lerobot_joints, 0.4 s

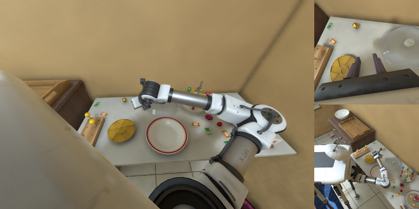R joints 23 96 -78 133 -104 68 52, 540 362 919, 24 55 -80, 90 -43 -3, 36. Torso joints 537. Base. Head 34 44. Camera 238 46 1332, 60 40 -69, 56 -83 0
{"j1.pos": 22.9, "j2.pos": 96.3, "j3.pos": -78.4, "j4.pos": 132.8, "j5.pos": -104.4, "j6.pos": 68.4, "j7.pos": 51.5, "grip.pos": 33, "t1.pos": 536.8, "forward.pos": 0.0, "left.pos": 0.0, "turn_left.pos": 0.0, "pan.pos": 33.9, "tilt.pos": 43.9}

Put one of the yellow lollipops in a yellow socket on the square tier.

{"j1.pos": 14.8, "j2.pos": 95.2, "j3.pos": -78.5, "j4.pos": 132.7, "j5.pos": -101.8, "j6.pos": 64.1, "j7.pos": 41.6, "grip.pos": 33, "t1.pos": 536.8, "forward.pos": -0.1, "left.pos": 0.0, "turn_left.pos": 0.0, "pan.pos": 33.9, "tilt.pos": 43.9}
